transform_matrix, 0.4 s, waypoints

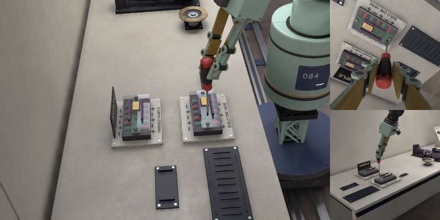R 514 -442 244, 14 -37 -92, 93 37 -1, 33. Camera 1418 -556 933, -74 -1 -68, 4 100 -6
matrix: -0.348 0.928 0.136 0.514 0.853 0.373 -0.365 -0.442 -0.390 -0.011 -0.921 0.244; gripper: 0.033

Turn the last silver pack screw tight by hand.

matrix: -0.361 0.920 0.151 0.524 0.846 0.392 -0.361 -0.442 -0.392 -0.002 -0.920 0.236; gripper: 0.030
